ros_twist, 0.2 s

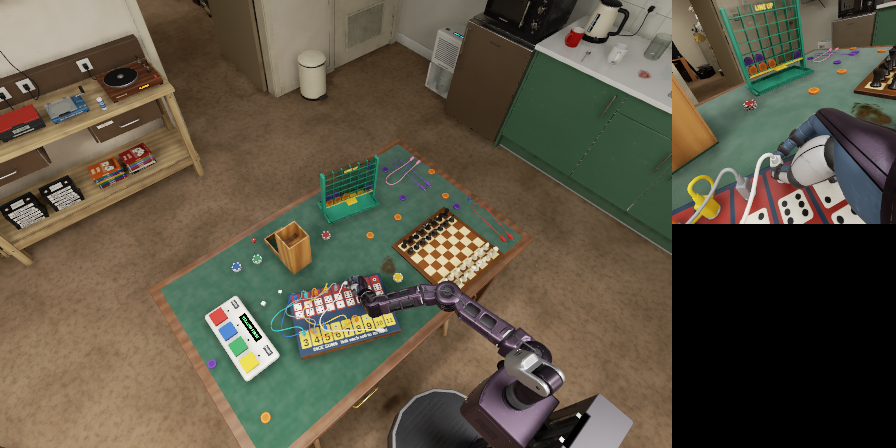R 709 2 72, 71 34 -62, 41 -91 -3, 0, tips 9 31 105, 16 46 106, 6 38 53, -9 36 47, -18 35 43. Base. Camera 201 506 1472, 44 -39 -81, -66 -75 0

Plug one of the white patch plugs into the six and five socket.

twist: {linear: {x: 0.000, y: 0.000, z: 0.000}, angular: {x: 0.00, y: 0.00, z: 0.00}}
gripper: {position: 0.000}
thumb: {thumb_x: 0.008, thumb_y: -0.002, thumb_z: -0.001}
index: {index_x: 0.000, index_y: 0.000, index_z: 0.000}
middle: {middle_x: 0.000, middle_y: 0.000, middle_z: 0.000}
ring: {ring_x: 0.000, ring_y: 0.000, ring_z: 0.000}
little: {little_x: 0.000, little_y: 0.000, little_z: 0.000}
cmd_vel: {linear: {x: 0.000, y: 0.000}, angular: {z: 0.00}}
